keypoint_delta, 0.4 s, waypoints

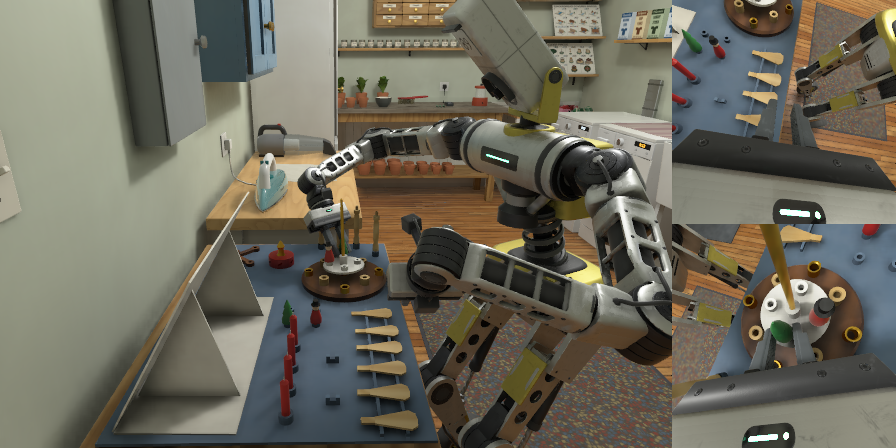R 13 488 1093, 39 75 -54, -84 4 -54, 25. L 133 401 695, -1 71 70, 100 0 1, 21. Base. Camera 562, 0 35 94, 100 0 0

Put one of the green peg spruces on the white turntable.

R501503500479502486519500512 L500500500 B500500500
